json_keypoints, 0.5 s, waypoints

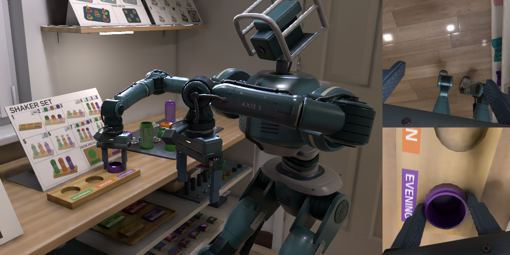R 452 -357 42, 0 0 -100, 71 -71 0, 56. L 502 212 199, 0 0 -100, 0 -100 0, 110. Base. Camera 953 837 558, -55 -79 -28, -82 57 1
{"right": {"points": [451.6, -356.9, 161.6, 424.8, -330.0, 41.5, 478.8, -383.8, 41.6]}, "left": {"points": [501.5, 212.0, 319.5, 501.6, 147.0, 199.5, 501.6, 277.0, 199.5]}, "base": [0.0, 0.0, 0.000]}

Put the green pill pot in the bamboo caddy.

{"right": {"points": [451.8, -357.1, 162.5, 420.2, -325.5, 42.5, 483.4, -388.5, 42.5]}, "left": {"points": [501.6, 212.0, 319.4, 501.7, 147.0, 199.4, 501.6, 277.0, 199.4]}, "base": [-0.2, -0.1, 0.000]}
